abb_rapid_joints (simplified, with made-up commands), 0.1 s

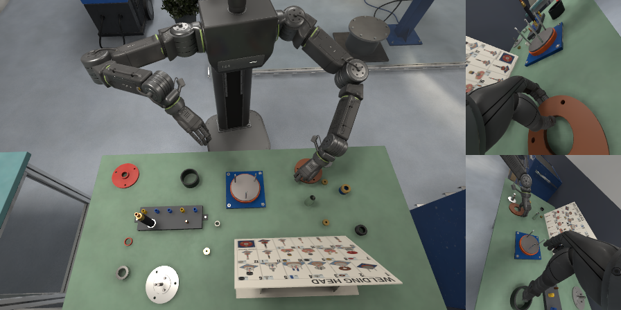R joints 96 77 -81 128 96 -64 7, 425 -220 263, 0 0 -100, 71 71 0, 81, tips 13 -10 103, 18 89 104, 3 90 105, -11 90 102, -24 88 86. L joints 66 44 -84 78 100 -46 -43, 568 168 12, 0 0 -100, -42 91 0, 28, tips 13 -17 104, 20 -58 105, 6 -58 105, -8 -33 49, -18 -34 44. Torso joints 645. Base. Camera 885 -172 936, -46 7 -89, 20 98 -2
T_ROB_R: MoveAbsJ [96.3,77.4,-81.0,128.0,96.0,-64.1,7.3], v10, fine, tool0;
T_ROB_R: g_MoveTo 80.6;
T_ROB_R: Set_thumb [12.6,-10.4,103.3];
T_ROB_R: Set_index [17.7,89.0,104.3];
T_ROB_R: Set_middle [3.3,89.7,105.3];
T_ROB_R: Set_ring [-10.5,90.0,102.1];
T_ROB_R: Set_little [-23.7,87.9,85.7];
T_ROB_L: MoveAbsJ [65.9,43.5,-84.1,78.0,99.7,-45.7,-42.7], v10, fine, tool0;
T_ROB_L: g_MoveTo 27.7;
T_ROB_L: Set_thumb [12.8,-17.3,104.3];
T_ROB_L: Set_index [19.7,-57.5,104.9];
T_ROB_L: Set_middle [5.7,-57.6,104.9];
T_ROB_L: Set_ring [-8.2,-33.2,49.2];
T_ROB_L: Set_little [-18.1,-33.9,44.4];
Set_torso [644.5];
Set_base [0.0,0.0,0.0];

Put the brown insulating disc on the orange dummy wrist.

T_ROB_R: MoveAbsJ [96.3,77.5,-81.0,128.1,96.0,-64.1,7.3], v10, fine, tool0;
T_ROB_R: Set_thumb [12.5,-10.3,103.3];
T_ROB_R: Set_index [17.8,89.0,104.3];
T_ROB_R: Set_middle [3.3,89.6,105.3];
T_ROB_R: Set_ring [-10.6,89.9,102.2];
T_ROB_R: Set_little [-23.7,87.8,85.8];
T_ROB_L: MoveAbsJ [68.0,44.8,-83.9,80.5,99.5,-47.3,-40.4], v100, fine, tool0;
T_ROB_L: g_MoveTo 12.8;
T_ROB_L: Set_thumb [13.3,-30.4,101.6];
T_ROB_L: Set_index [19.0,-50.9,103.4];
T_ROB_L: Set_middle [5.4,-51.1,103.0];
T_ROB_L: Set_ring [-8.2,-33.3,48.6];
T_ROB_L: Set_little [-17.9,-34.4,43.8];
